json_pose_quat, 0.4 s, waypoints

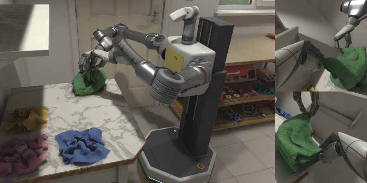R 604 -155 865, 43 27 -86, 73 46 50, 0, tips 18 44 132, 25 61 135, 7 60 134, -11 57 132. L 588 -4 953, 50 -29 -81, -52 65 -55, 1, tips 18 -44 133, 25 -60 135, 7 -62 135, -11 -55 132. Base. Camera 743 1146 1457, -30 -82 -49, -95 31 5
{"right": {"position": [0.604, -0.155, 0.865], "rotation": [0.125, 0.468, 0.844, 0.229], "gripper": 0.000, "thumb": [0.018, 0.044, 0.132], "index": [0.025, 0.061, 0.135], "middle": [0.007, 0.060, 0.134], "ring": [-0.011, 0.057, 0.132]}, "left": {"position": [0.588, -0.004, 0.953], "rotation": [0.189, -0.345, 0.888, -0.239], "gripper": 0.001, "thumb": [0.018, -0.044, 0.133], "index": [0.025, -0.060, 0.135], "middle": [0.007, -0.062, 0.135], "ring": [-0.011, -0.055, 0.132]}, "base": [0.000, 0.000, 0.000]}

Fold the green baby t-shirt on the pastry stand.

{"right": {"position": [0.600, -0.154, 0.887], "rotation": [0.147, 0.474, 0.836, 0.235], "thumb": [0.019, 0.058, 0.127], "index": [0.023, 0.049, 0.131], "middle": [0.007, 0.056, 0.133], "ring": [-0.011, 0.056, 0.132]}, "left": {"position": [0.584, 0.005, 0.956], "rotation": [0.193, -0.361, 0.881, -0.239], "gripper": 0.000, "thumb": [0.019, -0.058, 0.128], "index": [0.023, -0.049, 0.131], "middle": [0.006, -0.056, 0.133], "ring": [-0.011, -0.056, 0.132]}}
